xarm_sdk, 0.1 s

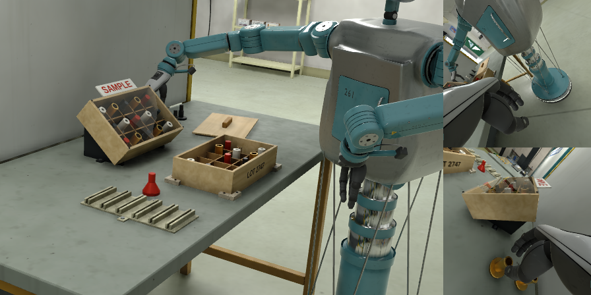R 461 -646 78, 0 0 -100, 97 26 0, 30, tips 15 24 124, 23 69 125, 6 70 125. L 439 303 111, 0 5 -100, 53 85 4, 24, tips 15 -27 124, 24 -66 125, 6 -66 125. Base. Camera 1419 1230 628, -53 -79 -30, -84 53 8
right.set_servo_cartesian([460.7, -646.0, 78.5, -179.9, -0.2, 104.9])
right.set_gripper_position(265)
right.move_thumb(14.9, 24.4, 124.3)
right.move_index(23.4, 68.9, 124.8)
right.move_middle(6.5, 69.6, 125.0)
left.set_servo_cartesian([438.8, 303.0, 111.3, 177.6, -1.4, 148.0])
left.set_gripper_position(212)
left.move_thumb(15.0, -27.3, 124.1)
left.move_index(23.9, -66.0, 125.4)
left.move_middle(6.1, -66.4, 125.0)
base.move(0.0, 0.0, 0.0)

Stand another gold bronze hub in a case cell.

right.set_servo_cartesian([459.8, -646.0, 63.5, -180.1, 0.4, 104.9])
right.set_gripper_position(263)
right.move_thumb(15.1, 24.3, 124.3)
right.move_index(23.4, 69.0, 124.8)
right.move_middle(6.4, 69.7, 124.9)
left.set_servo_cartesian([438.8, 302.9, 111.2, 177.6, -1.4, 148.0])
left.set_gripper_position(214)
left.move_thumb(15.2, -27.9, 124.2)
left.move_index(23.9, -65.5, 125.3)
left.move_middle(5.9, -66.6, 125.0)
